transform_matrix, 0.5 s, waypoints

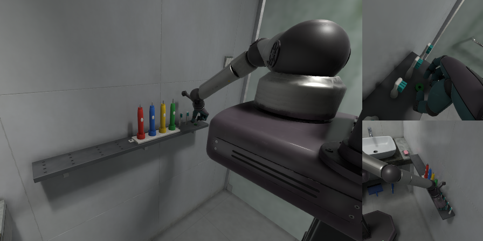R 618 -372 21, 26 3 -97, 12 -99 0, 17, tips 17 24 107, 17 69 108, 6 44 74, -10 40 66, -22 39 59. Base. Camera -24 394 415, 66 -66 -37, -69 -72 6
matrix: 0.959 0.119 0.256 0.618 0.115 -0.993 0.033 -0.372 0.258 -0.002 -0.966 0.021; gripper: 0.017; thumb: 0.017 0.024 0.107; index: 0.017 0.069 0.108; middle: 0.006 0.044 0.074; ring: -0.010 0.040 0.066; little: -0.022 0.039 0.059
base: 0.000 0.000 0.000

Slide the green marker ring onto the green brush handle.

matrix: 0.959 0.120 0.257 0.619 0.115 -0.993 0.033 -0.372 0.259 -0.002 -0.966 -0.005; ring: -0.010 0.040 0.065; little: -0.021 0.039 0.059
